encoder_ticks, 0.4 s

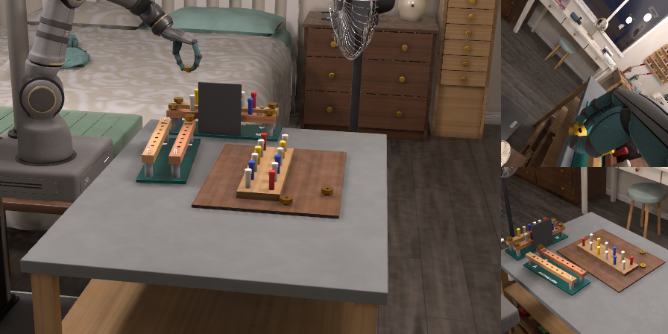R joints -22 11 47 103 -57 68 96, 347 337 137, 15 -2 -99, 98 -10 15, 19, tips 13 23 104, 17 54 105, 3 54 105. Torso joints 367. Base. Camera 834 -1861 662, -13 93 -34, 99 15 2
1796,2169,2588,3217,1398,2819,3141,19,13,23,104,17,54,105,3,54,105,367,0,0,2048

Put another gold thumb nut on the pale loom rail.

1802,2162,2587,3223,1402,2812,3138,4,14,31,102,17,48,104,3,51,104,367,0,-7,2048
